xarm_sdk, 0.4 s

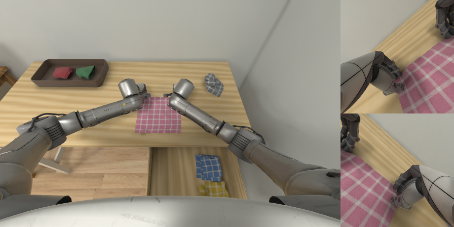R 691 -37 836, 1 0 -100, 100 9 1, 22, tips 15 31 134, 25 69 135, 6 68 136, -11 68 132. L 692 166 837, 2 1 -100, -100 8 -1, 20, tips 15 -31 135, 25 -67 136, 6 -68 136, -11 -69 131. Base. Head 0 56. Camera 125 1 1518, 56 0 -83, 0 -100 0
right.set_servo_cartesian([690.9, -36.9, 836.4, 179.3, 0.3, 95.0])
right.set_gripper_position(179)
right.move_thumb(15.3, 30.6, 134.3)
right.move_index(25.0, 69.1, 135.2)
right.move_middle(6.4, 68.1, 135.6)
right.move_ring(-11.2, 67.9, 131.6)
left.set_servo_cartesian([692.1, 166.1, 836.9, -179.2, 0.5, -94.6])
left.set_gripper_position(167)
left.move_thumb(15.2, -30.8, 135.0)
left.move_index(24.8, -67.0, 135.7)
left.move_middle(6.4, -67.7, 135.8)
left.move_ring(-11.2, -69.3, 131.2)
base.move(0.0, 0.0, 0.0)
head.move(0.1, 55.9)

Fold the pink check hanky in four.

right.set_servo_cartesian([686.1, -36.7, 833.4, 179.1, 0.2, 94.9])
right.set_gripper_position(63)
right.move_thumb(16.6, 37.5, 134.3)
right.move_index(25.0, 62.6, 135.2)
right.move_middle(6.4, 58.5, 135.6)
right.move_ring(-11.2, 58.0, 131.6)
left.set_servo_cartesian([687.1, 165.7, 833.3, -179.0, 0.4, -94.5])
left.set_gripper_position(15)
left.move_thumb(16.8, -41.2, 134.6)
left.move_index(24.8, -57.4, 135.3)
left.move_middle(6.4, -58.0, 135.3)
left.move_ring(-11.1, -61.0, 131.2)
base.move(0.1, -0.1, 0.0)
